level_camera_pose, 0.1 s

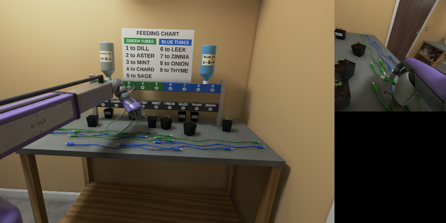R -129 314 902, 33 93 16, 59 -7 -80, 0, tips 18 36 105, 19 57 103, 7 32 71, -8 28 66, -18 28 63. Base. Camera 402, 1 28 96, 100 -3 0
R468579475533593516559493420000t500500500i500500500m500500500r500500500l500500500 B500500500

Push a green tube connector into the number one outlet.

R456573477533593517569489428000t502520484i504482485r500500499l502501501
